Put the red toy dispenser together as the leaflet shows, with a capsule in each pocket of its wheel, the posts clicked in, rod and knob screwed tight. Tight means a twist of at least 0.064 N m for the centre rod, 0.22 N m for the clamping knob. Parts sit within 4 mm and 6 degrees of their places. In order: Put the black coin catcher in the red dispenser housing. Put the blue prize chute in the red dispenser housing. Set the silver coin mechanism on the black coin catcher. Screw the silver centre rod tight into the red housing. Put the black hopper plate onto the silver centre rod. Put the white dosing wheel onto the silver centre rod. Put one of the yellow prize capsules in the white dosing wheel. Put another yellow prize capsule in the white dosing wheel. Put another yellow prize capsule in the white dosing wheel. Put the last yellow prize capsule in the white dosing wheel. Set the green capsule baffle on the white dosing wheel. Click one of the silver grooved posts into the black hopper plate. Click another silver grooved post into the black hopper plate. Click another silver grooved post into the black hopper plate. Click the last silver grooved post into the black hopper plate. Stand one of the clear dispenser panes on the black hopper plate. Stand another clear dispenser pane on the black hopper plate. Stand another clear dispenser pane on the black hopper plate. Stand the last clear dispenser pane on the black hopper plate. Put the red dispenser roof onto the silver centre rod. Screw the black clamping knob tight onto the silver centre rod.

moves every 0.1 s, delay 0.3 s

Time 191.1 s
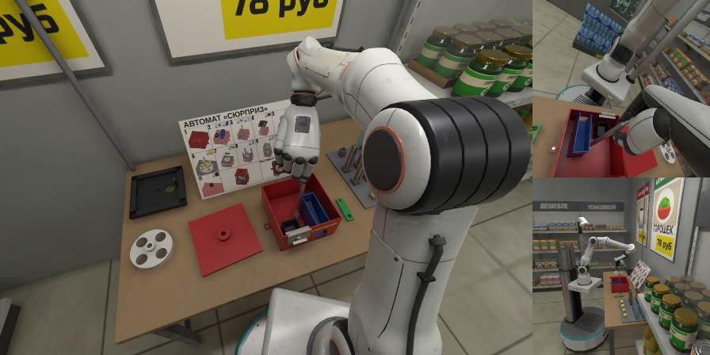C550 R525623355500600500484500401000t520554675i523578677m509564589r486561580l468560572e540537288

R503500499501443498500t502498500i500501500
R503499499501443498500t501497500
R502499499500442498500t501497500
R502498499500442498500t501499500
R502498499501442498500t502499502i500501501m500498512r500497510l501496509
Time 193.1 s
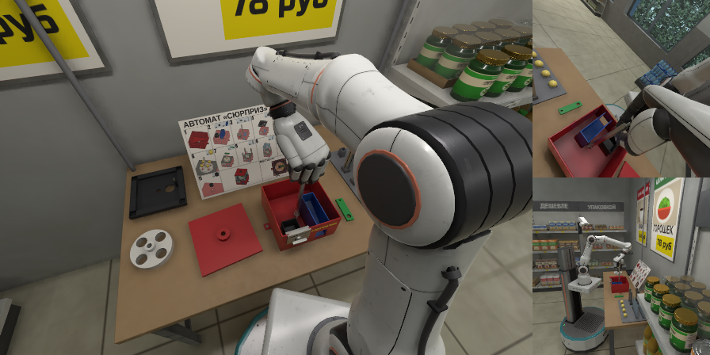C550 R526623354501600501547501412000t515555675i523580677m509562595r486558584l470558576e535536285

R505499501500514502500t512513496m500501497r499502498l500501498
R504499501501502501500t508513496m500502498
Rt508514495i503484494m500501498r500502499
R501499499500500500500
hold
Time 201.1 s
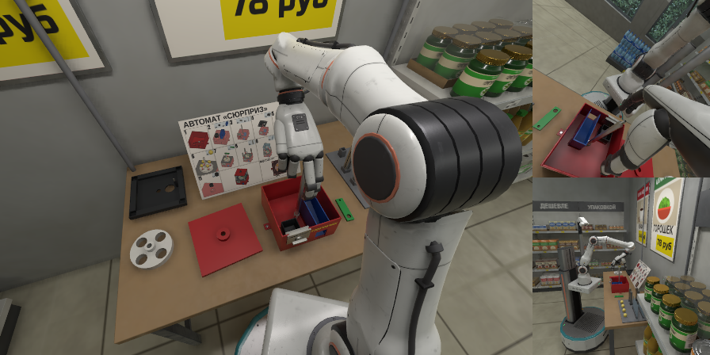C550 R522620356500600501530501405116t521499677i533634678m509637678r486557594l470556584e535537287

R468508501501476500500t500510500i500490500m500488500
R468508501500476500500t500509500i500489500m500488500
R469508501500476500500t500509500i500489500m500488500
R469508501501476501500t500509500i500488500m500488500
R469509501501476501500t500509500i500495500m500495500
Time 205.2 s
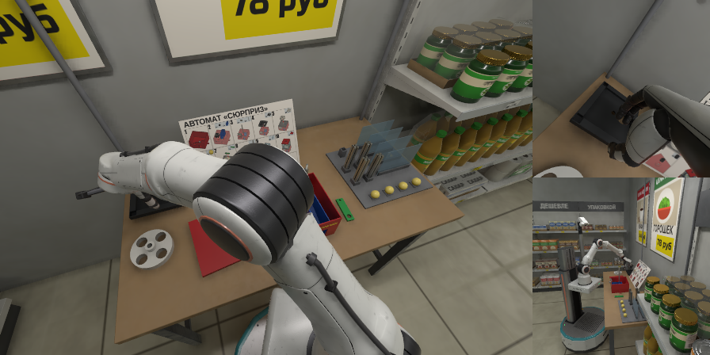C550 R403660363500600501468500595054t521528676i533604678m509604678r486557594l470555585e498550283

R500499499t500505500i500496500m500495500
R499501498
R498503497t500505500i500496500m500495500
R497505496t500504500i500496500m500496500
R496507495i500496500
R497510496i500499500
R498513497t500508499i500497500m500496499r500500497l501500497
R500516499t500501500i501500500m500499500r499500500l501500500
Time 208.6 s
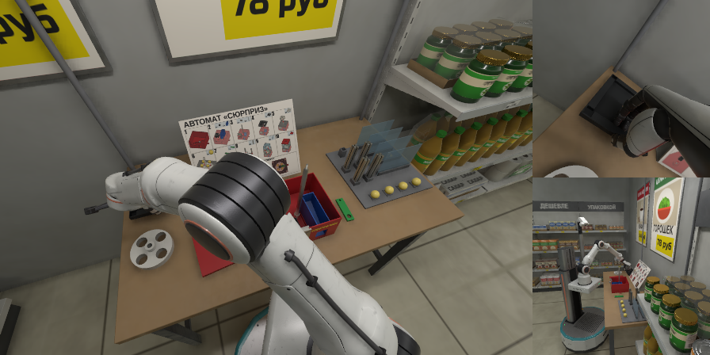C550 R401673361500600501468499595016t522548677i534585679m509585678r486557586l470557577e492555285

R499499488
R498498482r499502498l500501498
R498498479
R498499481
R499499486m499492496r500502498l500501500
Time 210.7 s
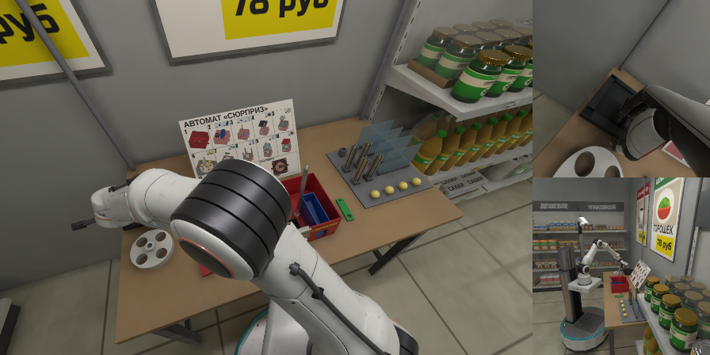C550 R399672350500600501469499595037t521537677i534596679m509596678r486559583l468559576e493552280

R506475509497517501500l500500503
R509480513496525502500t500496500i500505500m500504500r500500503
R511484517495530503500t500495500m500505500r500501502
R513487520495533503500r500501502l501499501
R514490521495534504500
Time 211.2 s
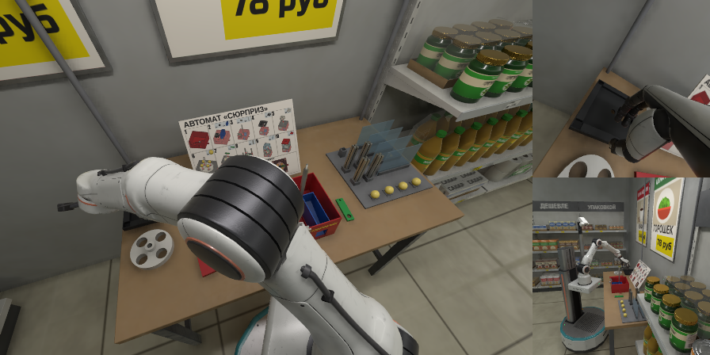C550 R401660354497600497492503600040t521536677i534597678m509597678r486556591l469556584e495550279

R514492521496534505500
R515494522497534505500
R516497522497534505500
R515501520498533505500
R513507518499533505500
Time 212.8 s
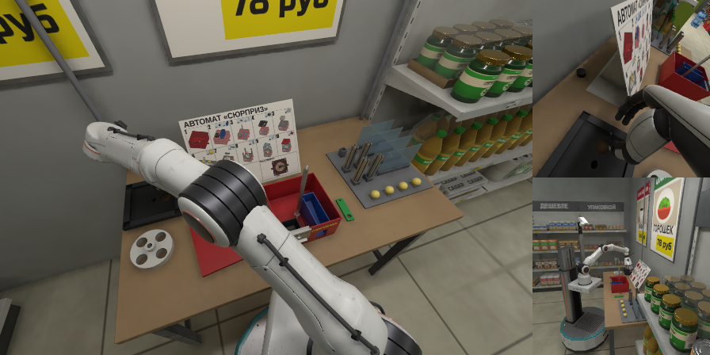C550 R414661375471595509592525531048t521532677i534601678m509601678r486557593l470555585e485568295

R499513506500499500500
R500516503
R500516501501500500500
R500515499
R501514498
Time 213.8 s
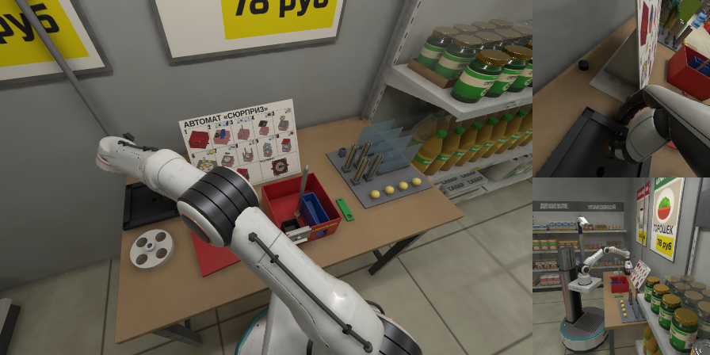C550 R413674378472596509592524532048t521532677i534601678m509601678r486557593l470555585e482575298

Rt500507500i500496500m500495500
R501499499
Rt500507500i500496500m500495500
Rt500505500i500496500m500495500
Rt500505500i500496500m500495500
Rt500500499i500496500m500499500
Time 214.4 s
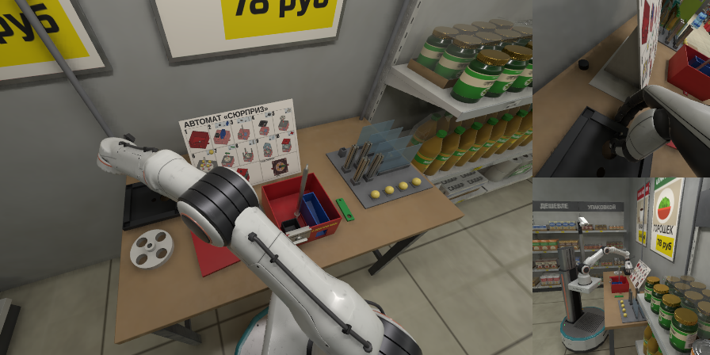C550 R413674378472595509592524532037t521539677i534597678m509596678r486557593l470555585e482575298

Ri500495500m500500499
Rt500506499i499499500m500496499
Rt501514497i499497499m499493498r500501497l500501497
Rt502521495i499494498m499490497r500500496l501500496
Rt502521495i499492498r500500496l501501496
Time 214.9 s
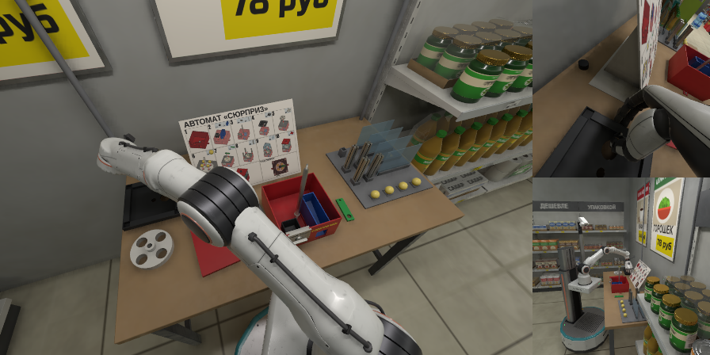C550 R413674378472596509592524532032t521539677i534592678m509594678r486557593l470555585e482575298

Rt502520495r500500496l501501496
Rt502519495i499492498r500500496
Rr500501496l500501497
Rr499501496l500501497
R501497499
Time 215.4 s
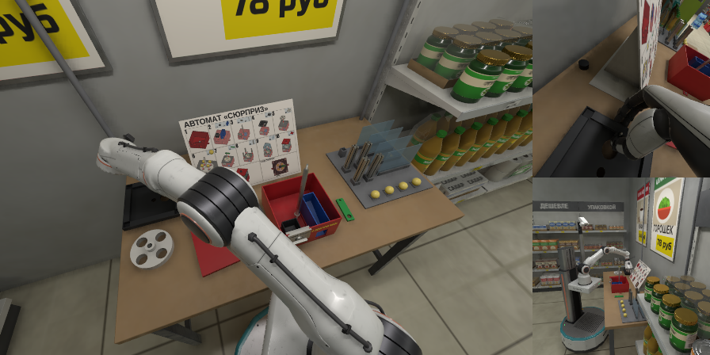C550 R413674378472596509592524532030t521542677i534593678m509593678r486557587l470557578e482575298

R501494499r499501496l500501497
R501486500
R502475500r500502498l500501497
R505464497
R509453494r500502499
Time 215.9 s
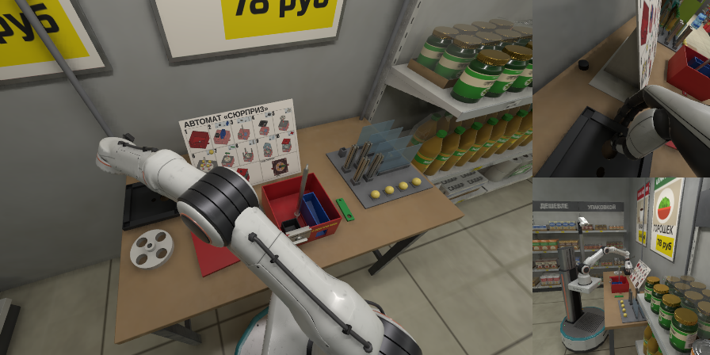C550 R413672378472596509592524532030t521542677i534592678m509593678r486558581l469559574e483574298

R516446491
R524444488
R531446485499500501500
R537448483
R541452482
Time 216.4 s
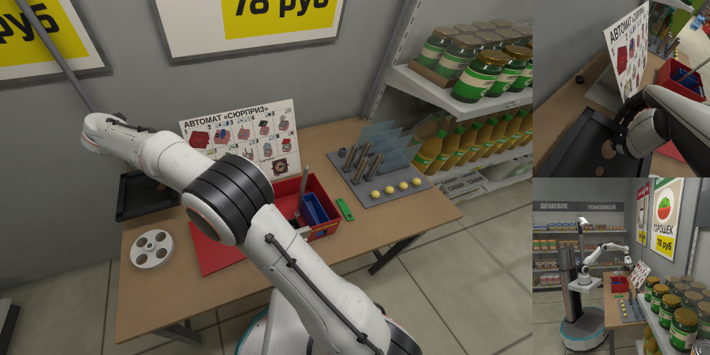C550 R420648375472596510592523532030t521541677i534592678m509593678r486560580l469559572e491560292

R545455482
R547459484
R550462485
R553464485
R555467486499500501500
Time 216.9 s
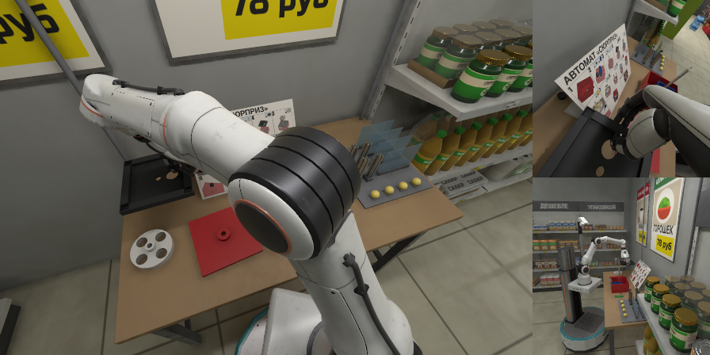C550 R444621365471595510591524532030t521541677i534592678m509593678r486560580l469559572e511541279

R557470487
R558472489
R558475491
R560478492
R561482494
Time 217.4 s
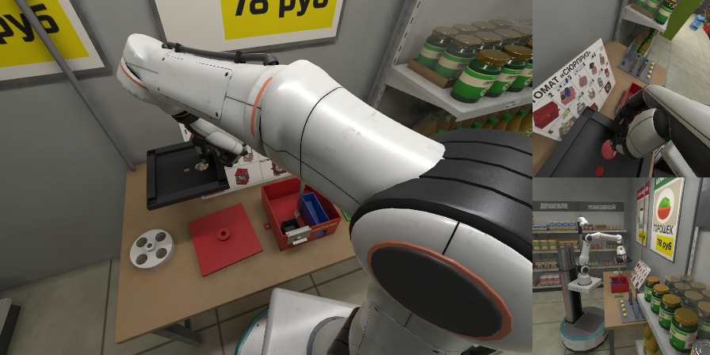C550 R471607359470595510591526533030t521541677i534592678m509593678r486560580l469559572e534531263

R562484496
R564487498
R565490499499501500500
R565493502
R563496504
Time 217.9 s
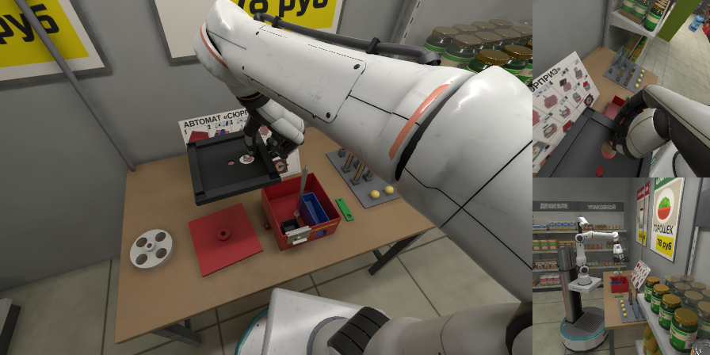C550 R504598357470595509591526533030t521541677i534592678m509593678r486560580l469559572e548530246

R563501507
R559505509
R549507509
R535506506
R519503503
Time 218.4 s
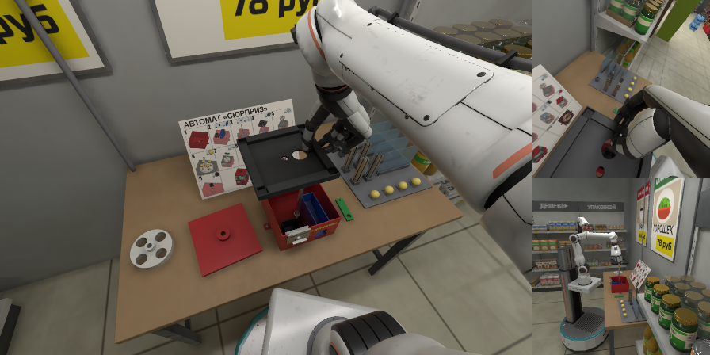C550 R538597360469595508591527532030t521541677i534592678m509593678r486560580l469559572e547531237

R507500501
R502499501500500500500
hold
hold
R500503499500500502500
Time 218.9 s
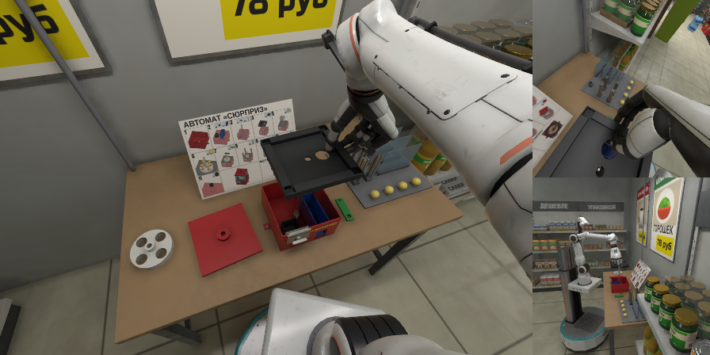C550 R547600362470595508591526532030t521541677i534592678m509593678r486560580l469559572e545531238

R500508499
R501514499499500503500
R501517500499499503500
R501513500
R500506499500500502500
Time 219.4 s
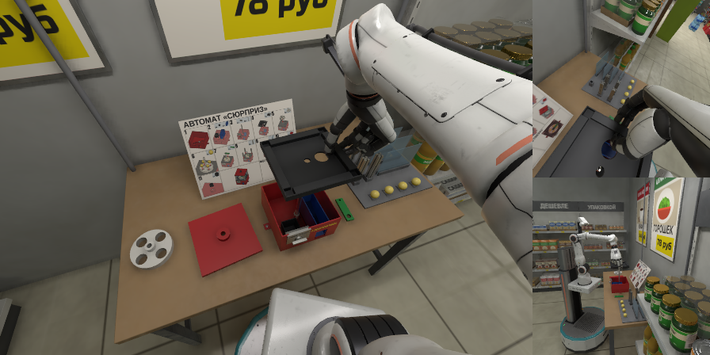C550 R547603362469595508591527532030t521541677i534592678m509593678r486560580l469559572e545531238

R500501499
hold
hold
hold
hold
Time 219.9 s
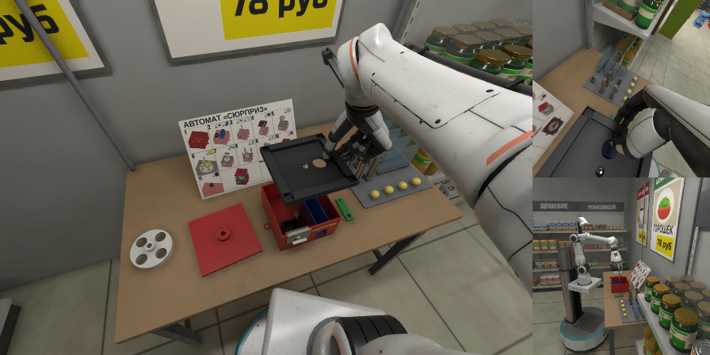C550 R547608362467594507590529533030t521541677i534592678m509593678r486560580l469559572e545531238

hold
R500499498
hold
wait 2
R501499500
R501501500499500501500
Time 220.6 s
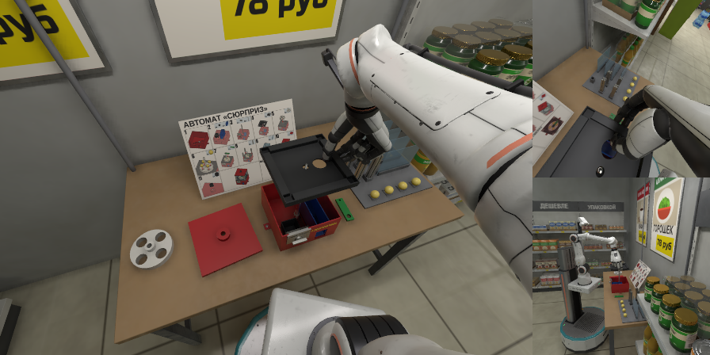C550 R547608362467594507590529533030t521541677i534592678m509593678r486560580l469559572e545531238

R501502500
R501503499
R500503499
R500503499
R501503500t501519495r499501499
R501503500
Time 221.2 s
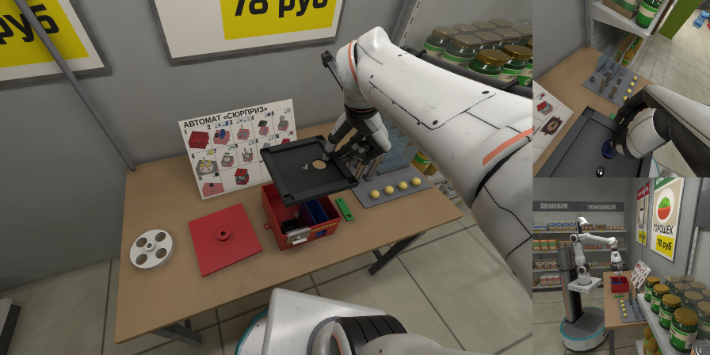C550 R547610362467594507590529533030t521541677i534592678m509593678r486560580l469559572e545531239

R501502499
hold
hold
hold
R500504500
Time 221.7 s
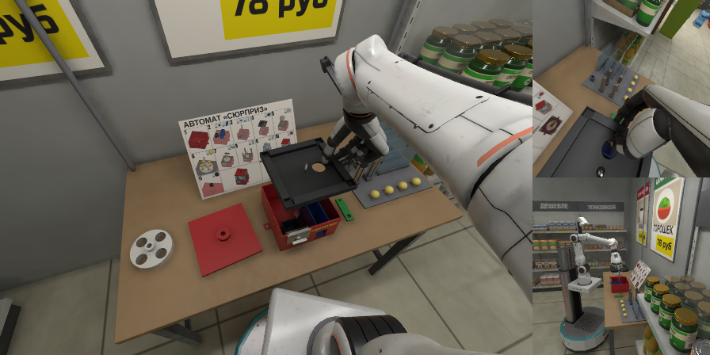C550 R547612362467594507590529533030t520541677i534592678m509593678r485561579l469559572e545531239

R500511500
R500522499
R501529499
R501535499
R500536499
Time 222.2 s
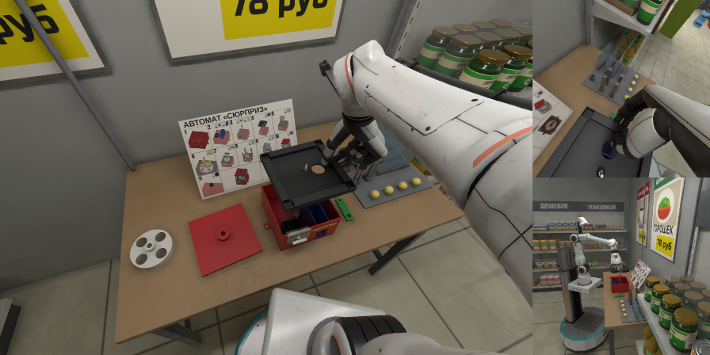C550 R547616362467594507590529533030t520541677i534592678m509593678r485561579l469559572e545531240

R500537499500500501500
R500535499
R501530499
R501522499
R501514499
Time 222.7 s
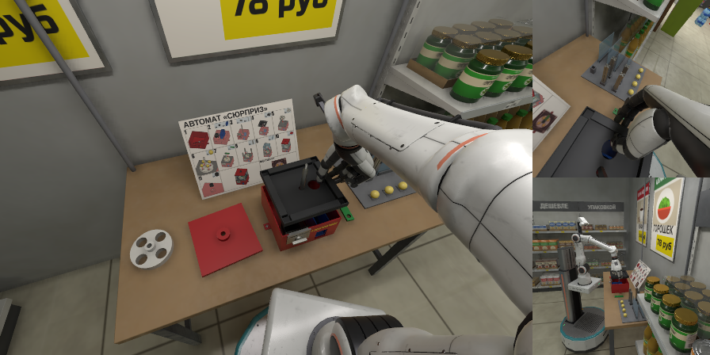C550 R547636362467594506590529533030t520541677i534592678m509593678r485561579l469559572e545530246

R501506499
hold
R500499499
hold
hold
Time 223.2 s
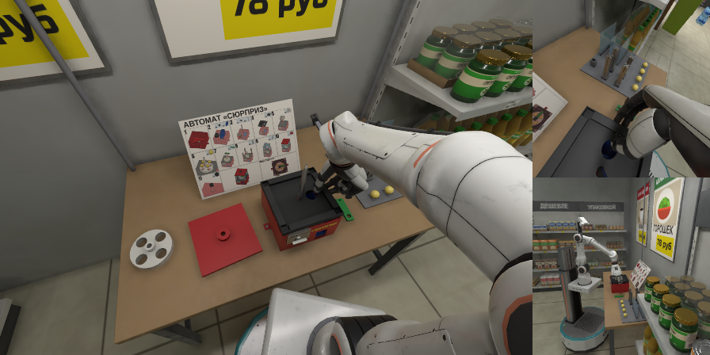C550 R547646362467594507590529533030t520541677i534592678m509593678r485561579l469559572e544530249

hold
R501500500t503520494m500490496
R501503500499501502500
R501504500
R501504500
R501504500
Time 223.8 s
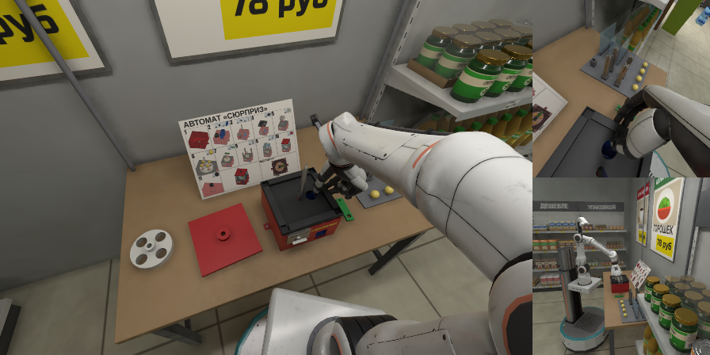C550 R547646362467594507590529533030t521541677i534592678m509593678r485561579l469559572e544530250

R500504499
hold
R500498499
hold
hold
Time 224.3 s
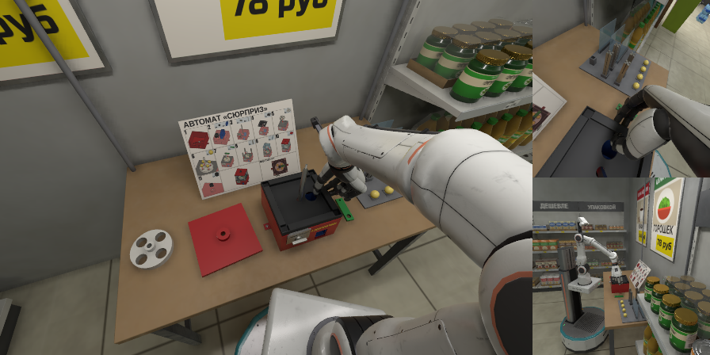C550 R547649362466594506590530532030t521542677i534592678m509593677r485561579l469559572e544530251

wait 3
R500500500500500500500t501513497i499495499m500493498
R500500500500501500500t500503500i500499500m500498500
R500499499t500499500i500501500m500501500
R500499499500499501500i500502500m500502500
R500496499t500499500i500502500m500502500
R500490499t500498500i500503500m500502500
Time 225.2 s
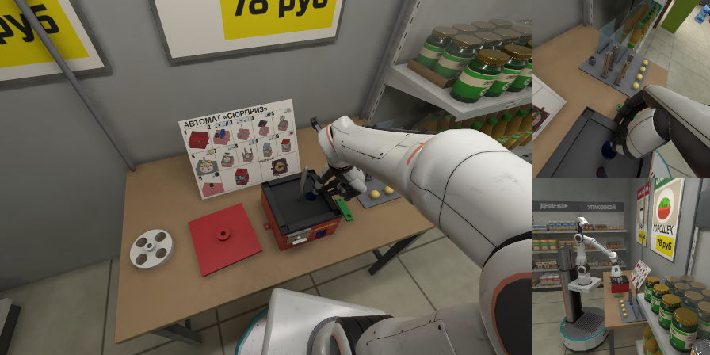C550 R547648362467594507590529531033t521540677i534593678m509594678r485561579l469559572e544530251

R500481500t501492500i500507500m500506500r500499502l500499502
R500474500t501494500i500506500m500506500r501495505l501496504
R500465499i500502500m500503500r500497508l501499506
R499457498500500500500t500500499m500499500r500499505l501499504
R496451498r500500503l501499508
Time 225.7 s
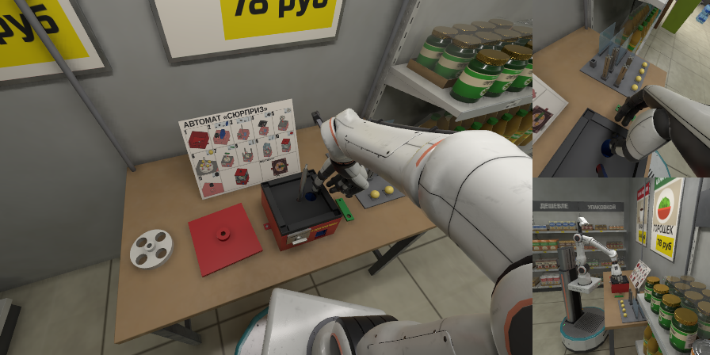C550 R547639362466594507590530532047t521533677i534601678m509602678r486557583l469556575e544530247

R492446497r500500503
R487447496r500500503
R484451495r500500503
R485466496r500500503
R489479497r500500503
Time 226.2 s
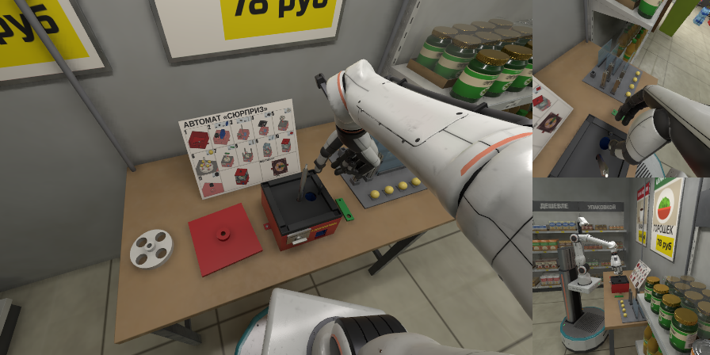C550 R544614361467594508590529532046t521533676i534600678m509600678r486557590l470555584e546531238

R495491499
hold
R500500499r500500501
hold
Ri500501500
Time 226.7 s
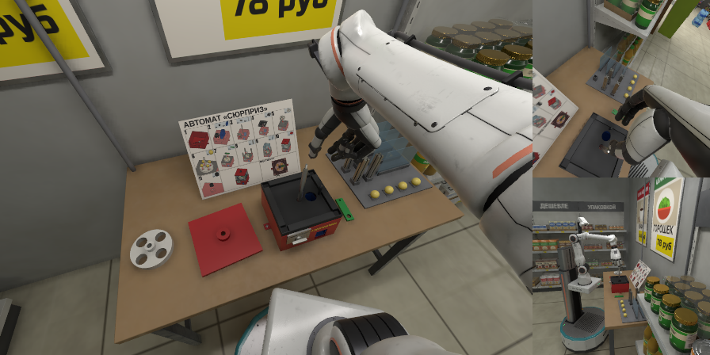C550 R539603359467594507590529532046t521533676i534600678m509600678r486557593l470555584e547531237

Rt500494502i499507502m499495497
Rt500480503i496523503m498476481
Rt500465501i493532501m498463454
Rt500462498i492535497m500474447
Rt500472496i492524495m501490459
Rm501499476
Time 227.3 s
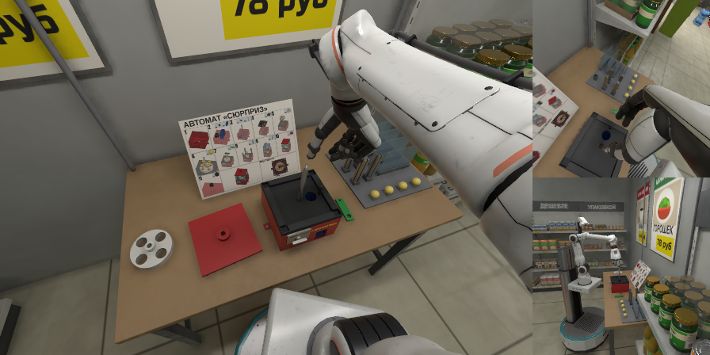C550 R539603359466594507590530532059t521519679i531617681m508581663r486557594l470555584e547531237

Rm501499488
hold
R500499500t500503501i499500500m500500498
R495494499501499500500t500508502i499494500m500500499
R488489496502497499500t500513501i500491500
